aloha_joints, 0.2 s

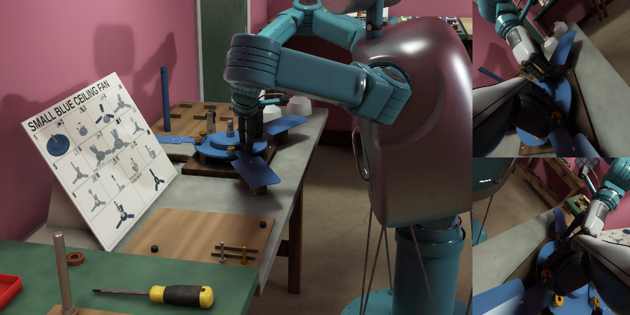R joints 128 42 -111 118 116 -42 -30, 466 -68 76, 0 0 -100, -6 100 0, 10, tips 14 34 123, 24 59 125, 6 59 125. L joints 137 39 -120 128 85 -33 23, 467 54 75, 0 1 -100, -37 93 0, 10, tips 18 -34 124, 24 -60 125, 6 -59 124. Torso joints 96. Base. Camera 146 1512 616, 22 -91 -36, -97 -23 -2
[2.395, 0.674, -2.090, 2.227, 1.476, -0.576, 0.407, 0.11, 0.018, -0.034, 0.124, 0.024, -0.060, 0.125, 0.006, -0.059, 0.124, 2.240, 0.729, -1.937, 2.058, 2.019, -0.741, -0.528, 0.10, 0.014, 0.034, 0.123, 0.024, 0.059, 0.125, 0.006, 0.059, 0.125, 0.096, 0.000, 0.000, 0.000]

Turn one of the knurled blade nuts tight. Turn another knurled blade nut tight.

[2.288, 0.691, -1.980, 2.115, 1.840, -0.649, -0.199, 0.00, 0.016, -0.054, 0.116, 0.022, -0.052, 0.121, 0.006, -0.051, 0.121, 2.392, 0.720, -2.097, 2.177, 1.761, -0.568, -0.027, 0.00, 0.016, 0.044, 0.120, 0.022, 0.054, 0.123, 0.006, 0.054, 0.122, 0.095, 0.000, 0.000, 0.000]
